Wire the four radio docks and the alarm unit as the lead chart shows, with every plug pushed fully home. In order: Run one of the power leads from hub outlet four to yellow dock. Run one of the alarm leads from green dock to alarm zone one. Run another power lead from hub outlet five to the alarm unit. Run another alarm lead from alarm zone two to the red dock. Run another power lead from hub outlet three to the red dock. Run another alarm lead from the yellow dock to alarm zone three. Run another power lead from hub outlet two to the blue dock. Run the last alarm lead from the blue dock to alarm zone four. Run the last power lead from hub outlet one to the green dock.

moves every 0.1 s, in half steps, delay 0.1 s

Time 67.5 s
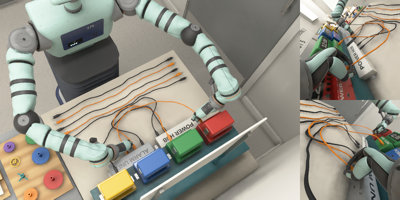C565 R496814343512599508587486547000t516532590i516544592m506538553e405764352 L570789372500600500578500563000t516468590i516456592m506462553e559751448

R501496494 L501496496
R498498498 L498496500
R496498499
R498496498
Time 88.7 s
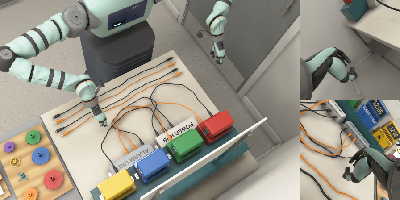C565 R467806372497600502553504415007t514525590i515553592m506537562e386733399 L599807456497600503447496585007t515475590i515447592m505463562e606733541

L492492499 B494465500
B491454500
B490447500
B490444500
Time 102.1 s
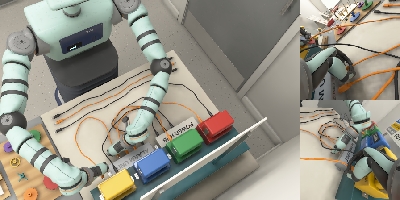C565 R472789314496600508591501541000t514532590i516544592m506538553e399749346 L485815340497599510579496562000t514469590i516457592m505462553e528765418

R504496499e519506503 L504494499
R502496500 L504496499
hold
hold
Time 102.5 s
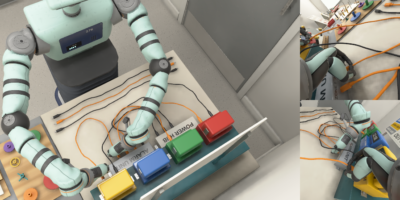C565 R472789314496600508591501541000t514532590i516544592m506538553e401750347 L485815340497599510579496562000t514469590i516457592m505462553e527765418

R506496497496500499500 L506494497495500497500
R509494493491500495500 L507490493493502493500
R511492490491500495500 L510490488491502493500
R510492488491500495500 L512492486491500493500
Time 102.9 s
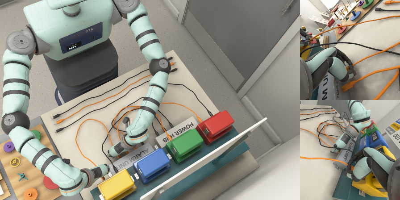C565 R473789312498600504591500541000t514532591i516544592m506538553e401750347 L486814339501600506579496561000t515469590i516458592m505462553e527764417

R512494486491500495500 L514494486493500495500
R512498484493500497500 L516496483495500497500
R510498488
hold
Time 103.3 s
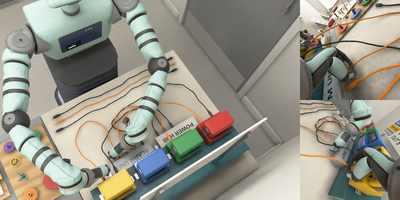C565 R474789311500600499591500541000t515532591i516544593m506538553e401750347 L486814337503600502579496561000t516469590i516458592m505462553e526764417

R506496497 L508496497
R502496502 L504496501
Lt502478485i505521481
hold
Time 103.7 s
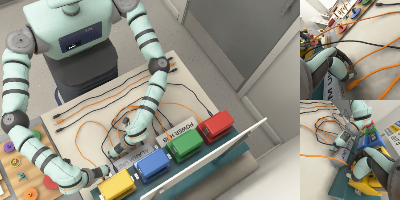C565 R474789311500600499591500541000t515532591i516544593m506538553e400750346 L486814337503600502579496561000t516469590i516457592m505462553e528764417

R502494502
hold
hold
Rt503520486i505481483 L502496502t502479487i505519483
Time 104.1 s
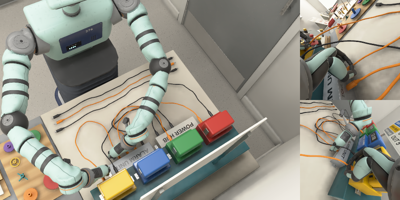C565 R474789311500600499591500541000t515532591i516544593m506538553e400750346 L486814337503600502579496561000t516469590i516458593m505462553e528764418

R503496504t501510493i502491491m500499504 L500496502t500489493i502508491m500501504
Rt500499499i500504498m500498506 Lt499500499i499495498m500500505
Rt500494500i499509499m499500505 Lt499505500i499490499m500501508
R501494504t500494501i499510500m499500505 Lt499506501i499490500
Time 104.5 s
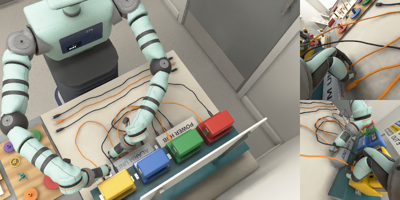C565 R474789311500600499591500541000t515530590i516547591m506537558e399750346 L486814337503600502579496561000t515471590i516453591m506463558e528764418

R497492507t500494501i499507501m500500504 L497492505t499505501m500500504
R489476518500502500500t500498500i500502500 L490466514498496500500t499502500i499498500
R478460538500504500500 L486436526498492500500
R460466565500510500500i500499500 L473418549500486500500t500499500e541446516
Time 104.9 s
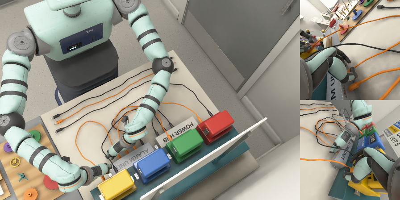C565 R472785314500600499592500540007t515525590i515554591m505537562e393748346 L485807339503600502577497564008t514475590i515446591m506463562e532760419

R443482590500514500500 L468416568502480500500
R432494598502518500500 L497434583502470500500
R431502592502526502500 L537462593502462502500
R438510566502536502500 L566484595500460502500
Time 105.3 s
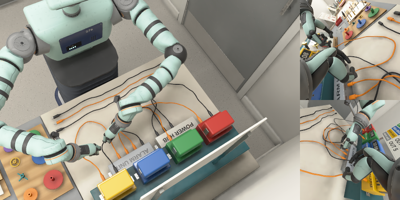C565 R457783336499600498598501521007t515525590i515553592m506537562e368745350 L487793359503600502558497581007t515474590i515447591m506463562e546747429

R445518539504544501500 L582498594502460502500
R449522522504548501500 L585504592502460502500
R450522514502550502500 L585506590502460502500
R449522512502550502500 L585504592504460499500
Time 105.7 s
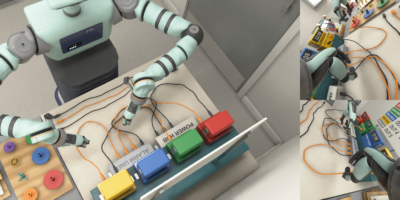C565 R447788340499600500599501489007t515525590i515553592m506537562e353740357 L503794375501600502535498594007t515474590i515447591m506463562e561743451

R450520514500548502500 L586504594504460499500
R450520514500548502500 L585504592502458500500
R451522512500550502500 L587504592502458500500
R453524509500550502500 L587504592502460500500
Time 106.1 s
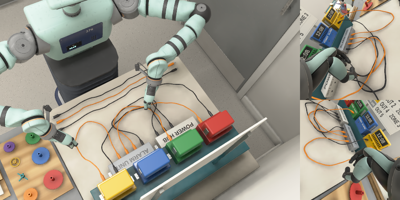C565 R436793342498600501588502453007t515525590i515553592m506537562e344736364 L522795395500600502504498600007t515474590i515447591m506463562e567739476

R457528507500548500500 L585506592502460500500
R464530502500544500500 L585508590502458500500
R471530496502540502500 L586512584504458499500
R479530493502534502500 L584522570502460500500
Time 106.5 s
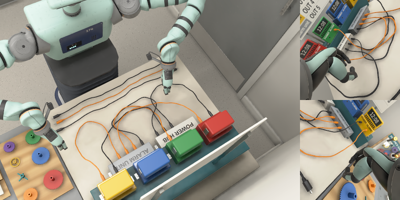C565 R428800343498600502568503427007t515525590i515553592m506537562e341736367 L540798414499600503474497597007t515474590i515447591m506463562e564732501

R485528492500528502500 L578530557502464500500
R489522494498522502500 L566530546502470500500
R491514497498514500500 L553526538502476500500
R494506499500508500500 L541518528502480500500
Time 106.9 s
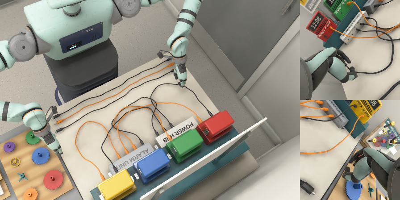C565 R425806341498600502554503416007t515525590i515553592m506537562e342739365 L555804424497600503453496588007t515474590i515447591m506463562e561730510

L528512522500486500500
L514504512
L503500504500498498500
hold
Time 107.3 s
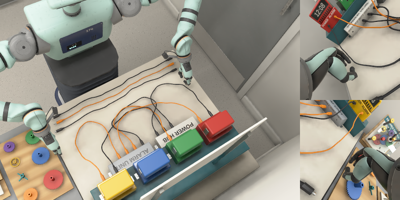C565 R425806341498600503553504415007t515525590i515553592m506537562e342739365 L559806426498600503447496585007t515474590i515447591m506463562e560729511

hold
L498496502
hold
hold
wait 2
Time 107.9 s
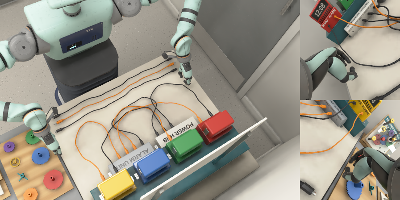C565 R425806341498600503553504415007t515525590i515553592m506537562e342739365 L559806426498600503447496585007t515474590i515447591m506463562e560729511

hold
R498498500 L498496498
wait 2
L498498502
hold
B499500500
B491503500
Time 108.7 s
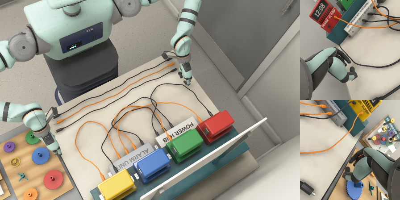C565 R425806341498600503553504415007t515525590i515553592m506537562e342739365 L559806426498600503447496585007t515474590i515447591m506463562e560729511

B477508500
B464512500
B458513500
B462512500
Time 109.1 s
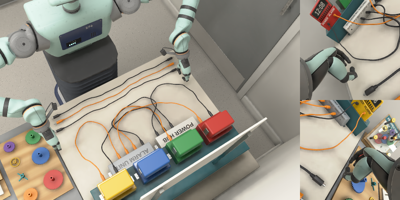C565 R422806352498600503553504415007t515525590i515553592m506537562e338739380 L556806437498600503447496585007t515474590i515447591m506463562e556729526

B474509500
hold
hold
hold
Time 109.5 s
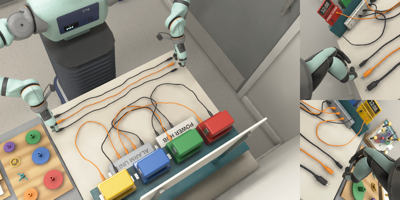C565 R420806362498600503553504415007t515525590i515553592m506537562e337740386 L555806447498600503447496585007t515474590i515447591m506463562e556730532

hold
R494490511
hold
hold
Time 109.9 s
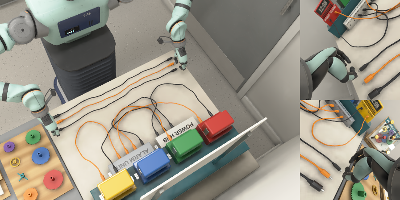C565 R420806362498600503553503415007t515525590i515553592m506537562e337739386 L554806447498600503447497585007t515474590i515447591m506463562e555729532

hold
hold
hold
hold
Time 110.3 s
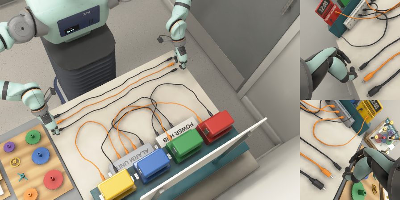C565 R420806361498600503553504415007t515525590i515553592m506537562e337739386 L555806447498600503447496585007t515474590i515447591m506463562e555729532

hold
hold
hold
hold
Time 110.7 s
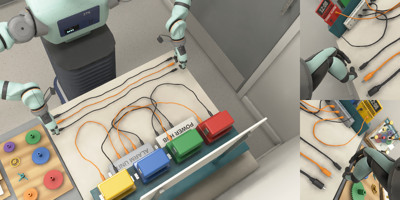C565 R420806362498600503553504415007t515525590i515553592m506537562e337739386 L554806447498600503447496585007t515474590i515447591m506463562e555729532

R516514510500502500500 L482512491500502500500
R531530517500504500500 L467528481500504500500
R531538515500504500500 L469540481500504500500
R522538511500504500500 L475542486
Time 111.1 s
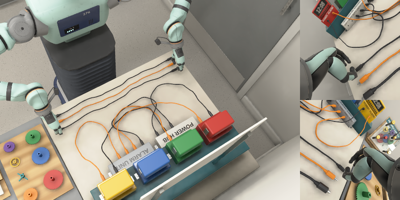C565 R424811364498600503552504414007t515525590i515553592m506537562e342746382 L550811444498600503448496586007t515474590i515447591m506463562e559735527

R511534508 L485536492
R503526506 L494526499
R500514500 L498512502
R501504496
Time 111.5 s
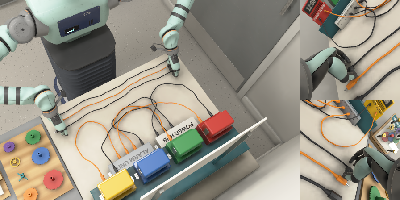C565 R427818364498600503550504414007t515525590i515553592m506537562e344752380 L548818442498600503449496586007t515474590i515447591m506463562e560739524

L498498502
hold
R498498500
hold
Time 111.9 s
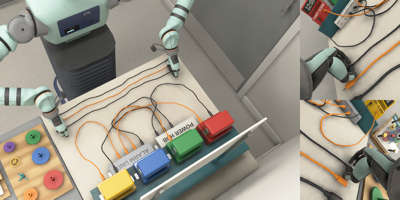C565 R427819364498600503550504414007t515525590i515553592m506537562e344752380 L548819443498600503449496586007t515474590i515447591m506463562e560739524

hold
hold
hold
R501496504 L501498504t500501500
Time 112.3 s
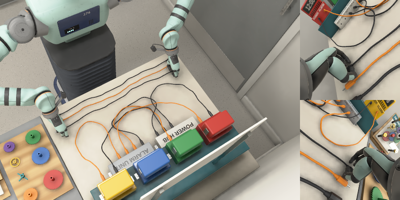C565 R427819364498600503550504414007t515525590i515553592m506537562e344752380 L548819443498600503449496586007t515474590i515447591m506463562e560739524

hold
L498498502
hold
hold
